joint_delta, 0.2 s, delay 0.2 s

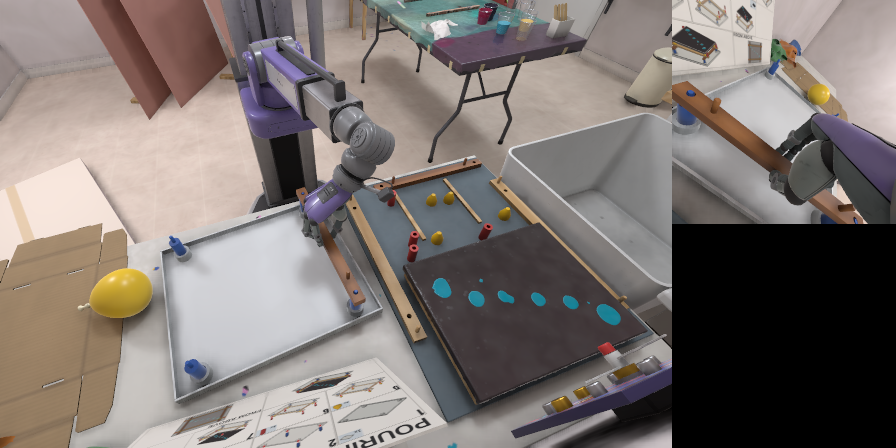R joints -7 96 135 -38 -95 87, 688 -41 83, 1 -2 -100, 11 -99 2, 19, tips 15 30 121, 23 64 123, 7 63 122, -8 29 72, -16 30 63. Torso joints 513. Base. Camera 1109 -143 639, -62 19 -76, 33 94 -3

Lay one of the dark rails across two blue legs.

R500497500501502502487t500499500i500499500m500500501r499500500l500500499 B500500500
